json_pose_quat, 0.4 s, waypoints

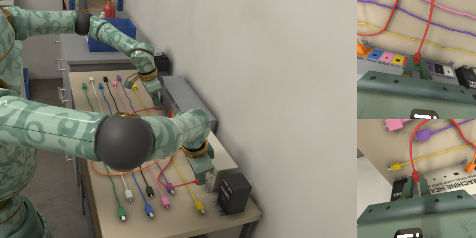R 583 -252 70, 31 7 -95, -1 100 7, 16. L 581 152 70, 32 -4 -95, 0 100 -4, 16. Base. Camera 211 -843 705, 36 76 -54, 93 -35 12
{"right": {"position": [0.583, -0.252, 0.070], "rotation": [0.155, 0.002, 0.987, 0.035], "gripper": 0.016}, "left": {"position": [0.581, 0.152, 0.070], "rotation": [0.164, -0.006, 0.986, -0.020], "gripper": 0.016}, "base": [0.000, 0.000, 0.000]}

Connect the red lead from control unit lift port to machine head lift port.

{"right": {"position": [0.603, -0.236, 0.056], "rotation": [0.155, 0.007, 0.986, 0.067], "gripper": 0.000}, "left": {"position": [0.599, 0.133, 0.054], "rotation": [0.162, -0.009, 0.986, -0.037], "gripper": 0.000}, "base": [-0.001, 0.000, -0.001]}
